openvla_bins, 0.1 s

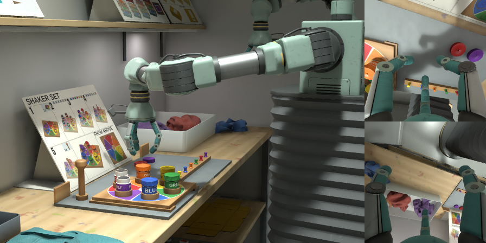R 302 -203 2088, 0 99 16, -50 14 -86, 142, tips 0 -82 147, 71 41 147, -71 41 147. L -130 85 1672, 0 99 16, -43 -14 89, 54, tips 0 35 147, 30 -18 146, -30 -18 147. Base. Camera 447, 0 -99 -16

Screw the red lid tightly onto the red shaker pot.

128 128 128 128 128 128 255 128 128 128 128 128 128 128 128 128 127 129 140 128 88 122 96 128 128 128 128 128 128 128 128 128 128 128 128
